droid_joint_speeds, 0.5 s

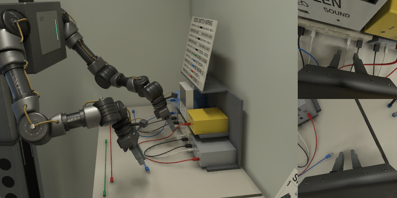R joints 20 25 -23 95 -66 -67 91, 536 -263 909, 43 0 -91, 0 -100 0, 22. L joints 33 4 -39 66 -17 -72 64, 640 116 886, 42 8 -91, 20 -98 1, 37. Torso joints 926. Base. Camera 698 -1356 1486, -11 95 -29, 99 10 -5

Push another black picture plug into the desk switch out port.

[0.00, 0.00, 0.00, 0.00, 0.00, 0.00, 0.00, 0.80, -0.22, -0.04, 0.25, 0.70, -0.15, -0.58, -0.05, 0.66, 0.000, 0.000, 0.000, 0.000]
